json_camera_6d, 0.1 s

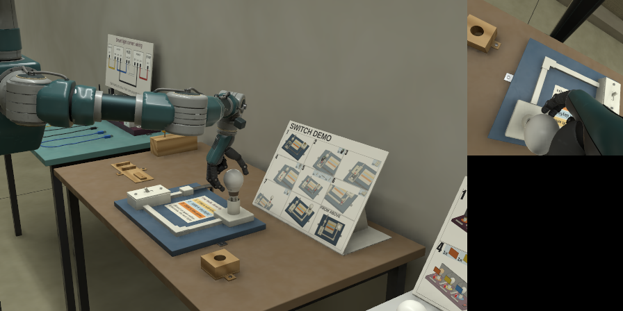R -3 68 1611, 46 80 40, -84 53 -10, 69, tips 15 5 124, 23 89 126, 6 89 126, -10 40 66, -21 39 60. Base. Camera 688, -1 -95 -31
{"arm": {"position": [-0.003, 0.068, 1.611], "rotation": [0.290, 0.288, -0.913, -0.842, 0.530, -0.101], "gripper": 0.069, "thumb": [0.015, 0.005, 0.124], "index": [0.023, 0.089, 0.126], "middle": [0.006, 0.089, 0.126], "ring": [-0.010, 0.040, 0.066], "little": [-0.021, 0.039, 0.060]}, "base": [0.000, 0.000, 0.000]}

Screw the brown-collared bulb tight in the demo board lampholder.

{"arm": {"position": [-0.003, 0.068, 1.611], "rotation": [0.614, 0.235, -0.754, -0.694, 0.616, -0.373], "gripper": 0.069, "thumb": [0.015, 0.005, 0.124], "index": [0.023, 0.088, 0.126], "middle": [0.006, 0.089, 0.126], "ring": [-0.010, 0.040, 0.066], "little": [-0.021, 0.039, 0.060]}, "base": [0.000, 0.000, 0.000]}
